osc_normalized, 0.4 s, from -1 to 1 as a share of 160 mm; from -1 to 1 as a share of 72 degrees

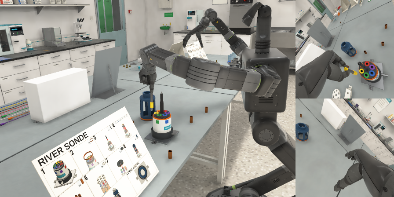R 382 -440 386, 0 0 -100, 100 0 0, 96, tips 15 -12 123, 21 106 124, 4 106 125, -13 107 122, -28 104 102. L 513 154 257, 0 0 -100, -40 92 0, 1, tips 15 -35 125, 16 -58 126, 7 -45 64, -10 -41 58, -21 -41 52. Base. Camera 199 1235 626, 28 -90 -34, -96 -28 -3

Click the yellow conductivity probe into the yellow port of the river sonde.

[-0.001, -0.003, -0.001, 0.000, 0.000, 0.000, -1.00, 0.000, 0.000, 0.000, 0.000, 0.000, 0.000, 0.000, 0.000, 0.000, 0.000, 0.000, 0.000, 0.000, 0.000, 0.000, -0.099, -0.074, -0.074, 0.000, -0.001, -0.091, 0.99, 0.000, 0.000, 0.000, 0.000, 0.000, 0.000, 0.000, 0.000, 0.000, 0.000, 0.000, 0.000, 0.000, 0.000, 0.000, 0.000, 0.000, 0.000]
